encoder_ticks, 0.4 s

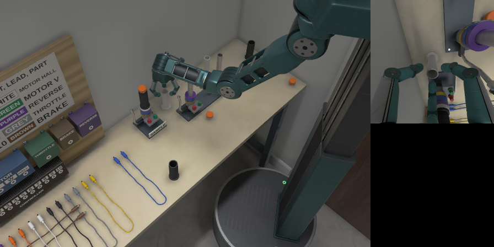R joints 10 28 66 -35 -75 -116, 553 -143 112, 0 0 -100, -35 94 0, 44, tips 0 -30 153, 26 15 152, -26 15 152. Torso joints 810. Base. Camera 210 829 1338, 15 -55 -82, -97 -24 -1
2159,2370,2795,1649,1200,723,44,0,-30,153,26,15,152,-26,15,152,810,0,0,2048

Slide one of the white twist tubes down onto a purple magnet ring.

2159,2379,2697,1631,1271,778,37,0,-24,152,22,13,152,-21,12,152,810,0,0,2048
